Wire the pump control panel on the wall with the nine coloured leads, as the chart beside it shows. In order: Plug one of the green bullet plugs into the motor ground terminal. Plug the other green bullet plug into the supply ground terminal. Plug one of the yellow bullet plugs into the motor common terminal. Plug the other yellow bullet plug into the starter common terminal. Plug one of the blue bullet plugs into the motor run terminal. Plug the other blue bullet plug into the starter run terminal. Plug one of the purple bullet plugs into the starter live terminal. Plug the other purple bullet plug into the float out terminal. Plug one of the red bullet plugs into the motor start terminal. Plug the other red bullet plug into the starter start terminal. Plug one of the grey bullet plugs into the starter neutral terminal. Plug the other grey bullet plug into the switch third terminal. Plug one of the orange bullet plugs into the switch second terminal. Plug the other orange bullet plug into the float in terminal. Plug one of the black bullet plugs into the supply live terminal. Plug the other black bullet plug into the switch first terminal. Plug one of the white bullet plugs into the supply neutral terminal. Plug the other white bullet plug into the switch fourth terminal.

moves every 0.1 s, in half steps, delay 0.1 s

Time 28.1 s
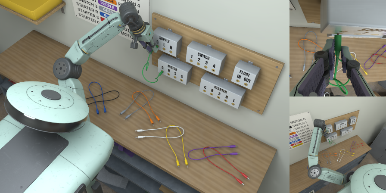C549 R504750534540590516580474447011e412750503

R510500515
hold
R507500512
R505502509e495494497
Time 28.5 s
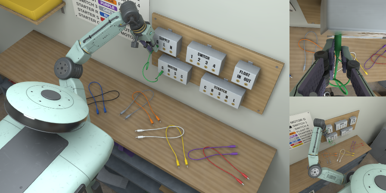C549 R504750534539591515581474447011e413749503

R504502507
R502500506
hold
hold
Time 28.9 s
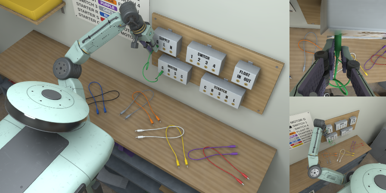C549 R504750534540590516580474447011e411749502

R501500502
R499500498
hold
R497500497500500500510
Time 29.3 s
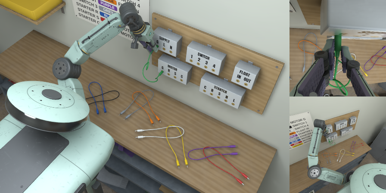C549 R504750534540590517580474447011e411749502

R497500497500500500509
hold
hold
hold
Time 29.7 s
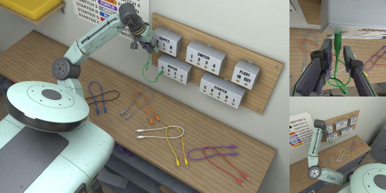C549 R504750534540590517580474447020e410749502

hold
R496492498
R491484492
R481476484
R474470475499500498500
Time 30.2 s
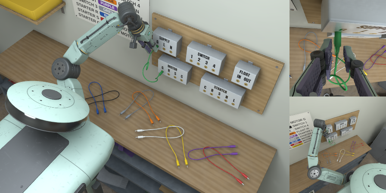C549 R502747532540590517580474447020e409748501

R464468457497500497500
R458472438498502494500e456494479
R453478416499504496500e445498475
R452484402500508497523e449502477
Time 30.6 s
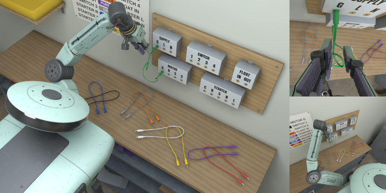C549 R493741519544589516579471446020e400747497

R462492396501520502500e463506484
R471498391505534506500
R486508394512548511500
R497520398517558517500
